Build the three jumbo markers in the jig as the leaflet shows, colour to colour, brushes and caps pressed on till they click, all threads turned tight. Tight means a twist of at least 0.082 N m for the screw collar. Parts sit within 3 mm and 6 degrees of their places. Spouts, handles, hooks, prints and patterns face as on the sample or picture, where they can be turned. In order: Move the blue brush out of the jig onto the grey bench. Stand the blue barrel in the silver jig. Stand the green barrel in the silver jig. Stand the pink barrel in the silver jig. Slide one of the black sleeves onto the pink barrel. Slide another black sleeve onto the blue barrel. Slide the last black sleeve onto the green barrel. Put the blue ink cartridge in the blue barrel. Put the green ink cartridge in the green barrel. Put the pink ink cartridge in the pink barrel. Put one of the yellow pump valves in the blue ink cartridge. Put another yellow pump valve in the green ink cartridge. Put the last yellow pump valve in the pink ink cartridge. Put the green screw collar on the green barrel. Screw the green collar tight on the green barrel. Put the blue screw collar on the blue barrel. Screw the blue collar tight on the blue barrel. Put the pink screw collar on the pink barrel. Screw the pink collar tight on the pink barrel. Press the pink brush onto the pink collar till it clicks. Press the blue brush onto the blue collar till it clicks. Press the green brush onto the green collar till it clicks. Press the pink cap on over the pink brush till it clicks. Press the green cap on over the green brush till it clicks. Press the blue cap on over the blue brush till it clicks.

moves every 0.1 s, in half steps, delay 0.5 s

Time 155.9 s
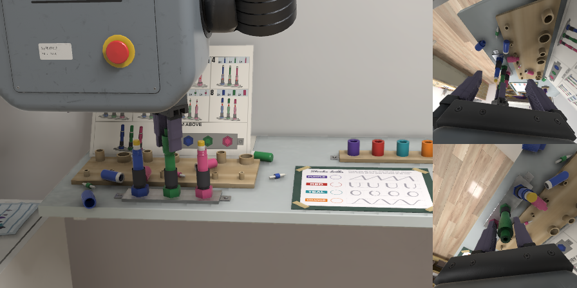C520 R470628604500600500438500578038e518501593 L422610636550579464558500582094e343531603

hold
hold
hold
hold
R500500500500500500493
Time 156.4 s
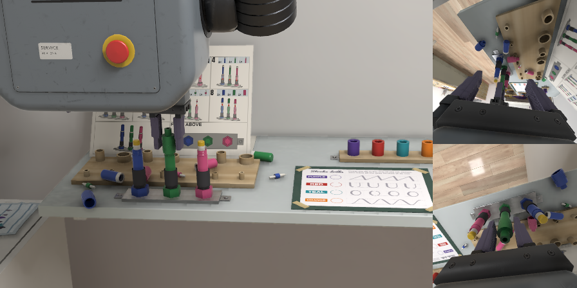C520 R470628604500600500402500522037e514498591 L422610636550579464558500582094e343531603

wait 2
R500500500500522500504
R500502500500546500500
R500502500500572500500
R500502500500596500500
R500502500500606500500
R500502500500606500500e526526510
R500502500500606500500
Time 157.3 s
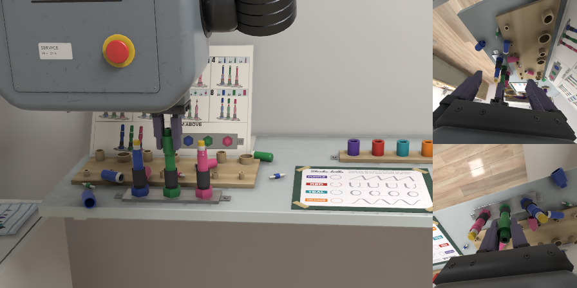C520 R470628604500600500404500529026e514498591 L422610636550579464558500582094e343531603

R500502500500608500500
R501502498500608500500
R501502498500606500500e520526505
R501502498500606500500
R501502498500606500500
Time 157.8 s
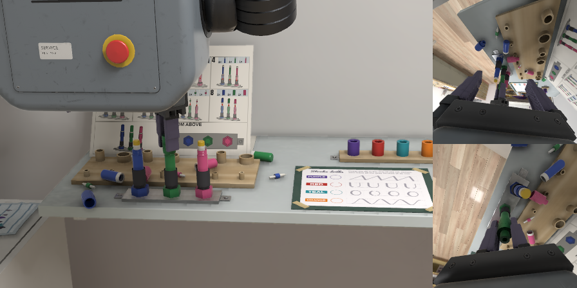C520 R470628604500600500461500592027e521505594 L422610636550579464558500582094e343531603

R503502499500606500500
R502502501498606499500e514524504
R500502500498606499500
R501502498499608497500
R501502498501608498500
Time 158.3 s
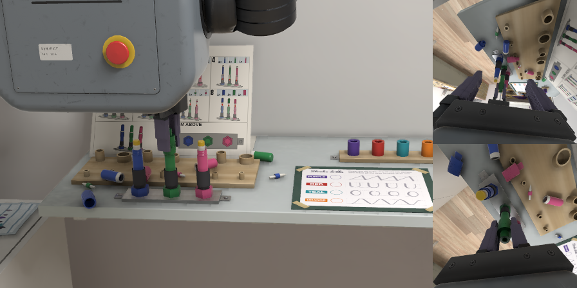C520 R470628604500600500559500581027e528513596 L422610636550579464558500582094e343531603

R501502498500606500500e508524502
R503502499500606500500
R500502500498606499500
R500502500498606499500
R501502498500608500500e504526500
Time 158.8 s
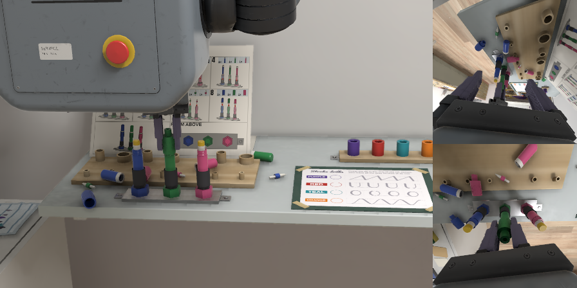C520 R470628604500600500600500491027e533521597 L422610636550579464558500582094e343531603

R501502498500606500500e504514500
R501502498498606499500e497496501
R501502498498606499500
R501502498498602499500e496502500
R501502498500582500500e496486500
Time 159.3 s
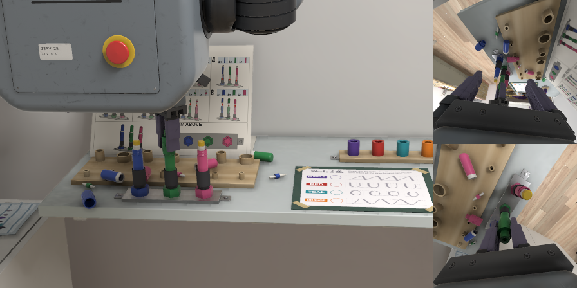C520 R470628604500600500544500410027e536528597 L422610636550579464558500582094e343531603

R501502498500558500500
R500502500498530499500
hold
hold
R501502498500500500500
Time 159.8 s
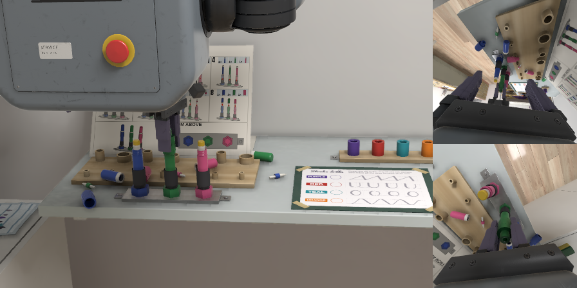C520 R470628604500600500447500415027e537530597 L422610636550579464558500582094e343531603

hold
hold
R501502498498498499512
hold
hold
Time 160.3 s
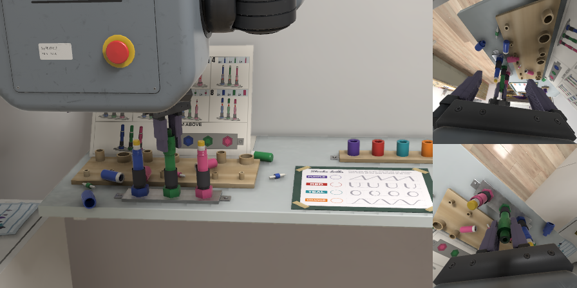C520 R470628604500600500426500433027e536529597 L422610636550579464558500582094e343531603

hold
R500500500500500500500
R499498502
hold
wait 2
R500500500500472500500
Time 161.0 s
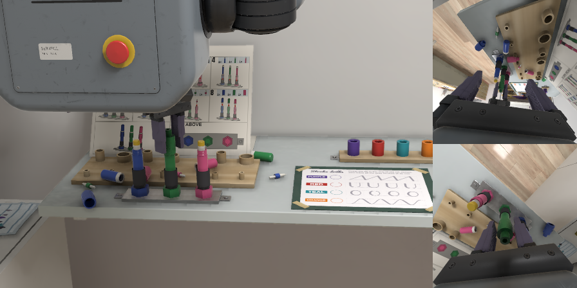C520 R470629604500600500426500433039e537530597 L422610636550579464558500582094e343531603

R498498499502444501500
R498498499502420501500e489476499
R500500500501404498500
R500500500501398498500
R500500500500396500500e487474499
R500500500498396499500
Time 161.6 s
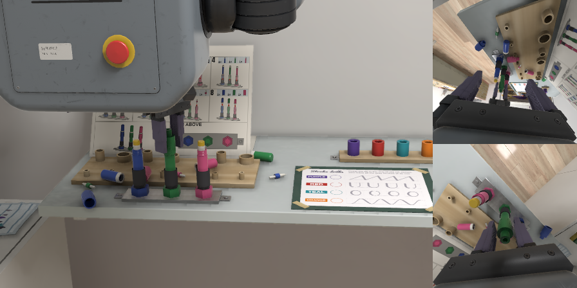C520 R470628604500600500437500422039e536529597 L422610636550579464558500582094e343531603

R500500500498394499500
R499500502500396500500e488470497
R500500500500396500500
R500498500500396500500
R500500500500396500500e485470495
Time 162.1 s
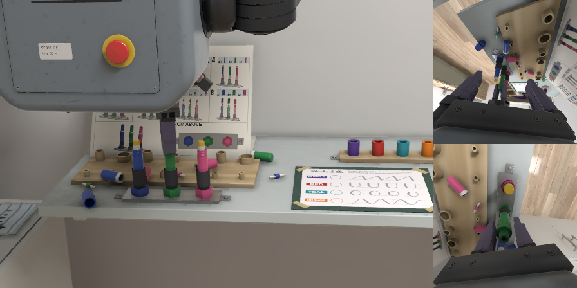C520 R470628604500600501515501401039e533522597 L422610636550579464558500582094e343531603

R500500500500396500500
R500500500500394500500
R500500500500394500500e477470494
R500500500498396499500
R502500501498396499500
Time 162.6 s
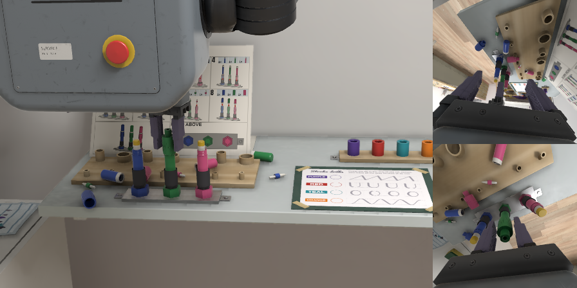C520 R470628604500600500595500469039e529515596 L422610636550579464558500582094e343531603

R502500501500396500500
R500498500500396500500e472470489
R500500500500396500500e481482493
R500500500500396500500e495494497
R500500500500396500500e506504501
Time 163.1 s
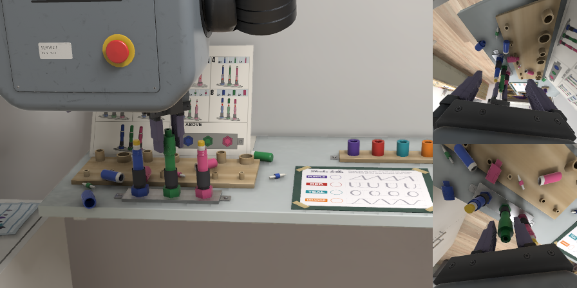C520 R470628604501600500582500557039e523507595 L422610636550579464558500582094e343531603

R500500500500396500500
R500500500498396499500e502502501
R500500500498396499500
R500500500500398500500
R500500500500412500500
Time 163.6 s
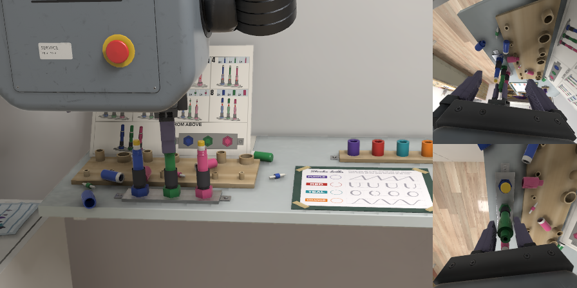C520 R470628604501600500496500600039e518502593 L422610636550579464558500582094e343531603

R500500500500434500482
R500500500500464500500
R500500500500488500500
hold
hold
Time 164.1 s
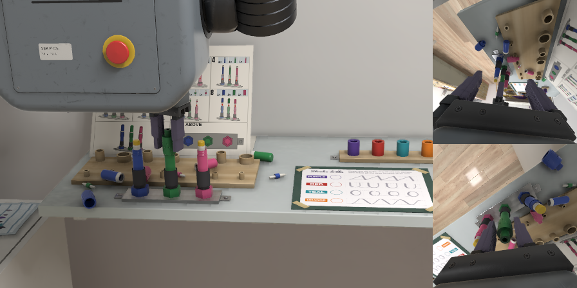C520 R470628604501600501410500543039e516500592 L422610636550579464558500582094e343531603

hold
hold
R500500500500500500493
hold
hold
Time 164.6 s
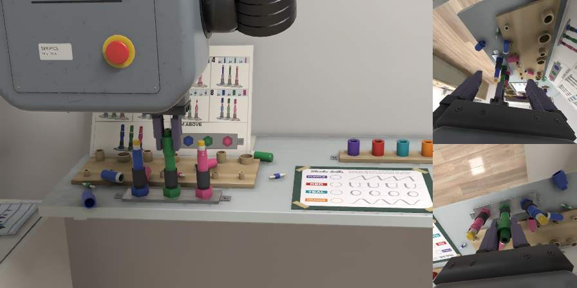C520 R470628604500600501402500521027e514499591 L422610636550579464558500582094e343531603

R500500500500522500504
R500500500500548500500
R500500500500574500500
R500502500500594500500
R500502500500604500500
R500502500500606500500
R500502500502606501500e523524508
R500502500502606501500
R500502500500608500500
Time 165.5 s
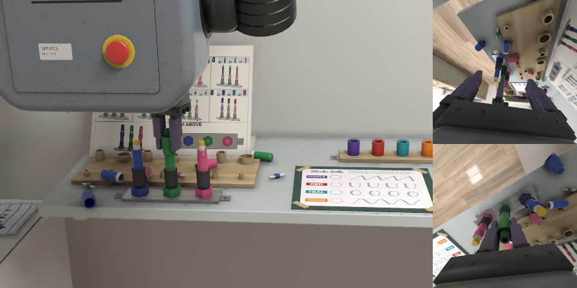C520 R470628604500600500415500553027e517501592 L422610636550579464558500582094e343531603

R500502500500608500500
R501502498502606501500e520526505
R501500498502606501500
R500502500500606500500
R500502500500606500500
